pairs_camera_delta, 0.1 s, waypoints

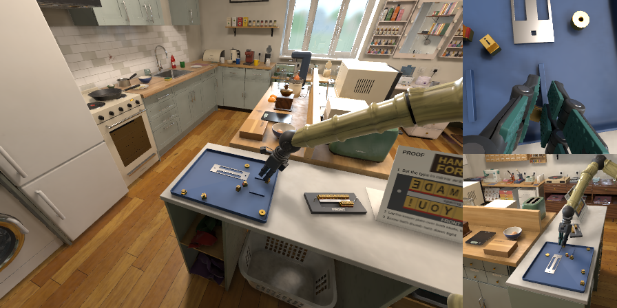R 161 95 842, -27 62 74, 67 -43 60, 13. Base. Camera 1507, 0 -81 -59

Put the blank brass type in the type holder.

position x=+0 y=-20 z=-16 rotation rx=+0.0 ry=+0.0 rz=+0.0 grip=-5 | base forward=+0 left=+0 turn_left=+0.0
